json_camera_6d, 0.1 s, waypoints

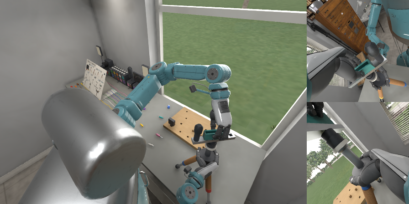R 248 229 680, 9 -58 81, 100 3 -9, 35, tips 16 21 123, 24 74 124, 6 67 124. L 236 118 544, 6 76 64, -14 -63 76, 15, tips 15 -31 124, 24 -60 126, 7 -62 125. Base. Camera 863, -6 -76 -65
{"right": {"position": [0.248, 0.229, 0.680], "rotation": [-0.029, -0.814, -0.580, 0.995, 0.030, -0.091], "gripper": 0.035, "thumb": [0.016, 0.021, 0.123], "index": [0.024, 0.074, 0.124], "middle": [0.006, 0.067, 0.124]}, "left": {"position": [0.236, 0.118, 0.544], "rotation": [-0.989, 0.131, -0.068, -0.136, -0.631, 0.764], "gripper": 0.015, "thumb": [0.015, -0.031, 0.124], "index": [0.024, -0.060, 0.126], "middle": [0.007, -0.062, 0.125]}, "base": [0.000, 0.000, 0.000]}

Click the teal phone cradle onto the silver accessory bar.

{"right": {"position": [0.248, 0.230, 0.680], "rotation": [-0.040, -0.815, -0.579, 0.995, 0.022, -0.100], "gripper": 0.020, "thumb": [0.014, 0.034, 0.121], "index": [0.023, 0.065, 0.123], "middle": [0.007, 0.063, 0.123]}, "left": {"position": [0.237, 0.118, 0.544], "rotation": [-0.989, 0.134, -0.068, -0.138, -0.630, 0.764], "gripper": 0.017, "thumb": [0.015, -0.030, 0.124], "index": [0.023, -0.062, 0.126], "middle": [0.007, -0.063, 0.125]}, "base": [0.000, 0.000, 0.000]}
